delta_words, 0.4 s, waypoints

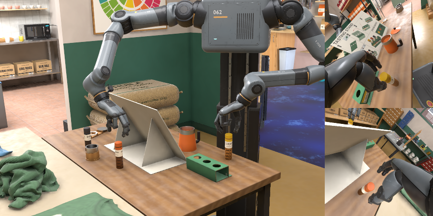R -202 493 1464, 0 100 1, 77 1 -63, 76, tips 17 0 124, 28 91 125, 6 94 124, -13 40 67. L 267 520 1522, 1 100 -1, 98 -1 -22, 43, tips 17 -17 124, 26 -76 125, 6 -76 125, -13 -40 67. Base. Camera 1459, -1 26 96, 100 3 0

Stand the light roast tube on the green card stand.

R left 3 down 2 tipaway 0 close 20t500511500i500491500m500488500r500500500 L right 2 down 37 away 3 tipaway 0 close 34t500484500i498515500m500514500r500501499 B500500500
